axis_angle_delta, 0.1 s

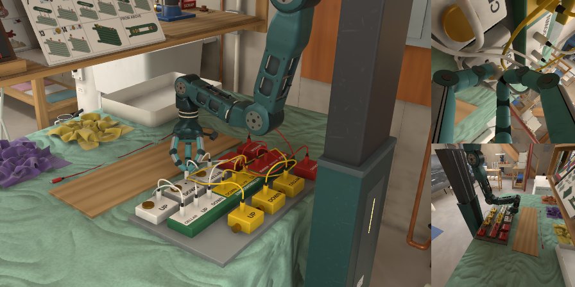R 346 79 883, -41 57 -71, -43 57 70, 12, tips 0 -23 152, 9 5 149, -8 5 147. Base. Camera -466 1075 1549, 53 -74 -42, -81 -59 2

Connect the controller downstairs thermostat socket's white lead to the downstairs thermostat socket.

position: -0.1 0.3 -0.6; rotation: -0.56 -0.78 0.29 0.1; gripper: 1.2; thumb: 0.0 0.0 0.0; index: -1.7 -1.0 -1.2; middle: 1.7 -0.9 -1.1
base: 0.0 0.0 0.0
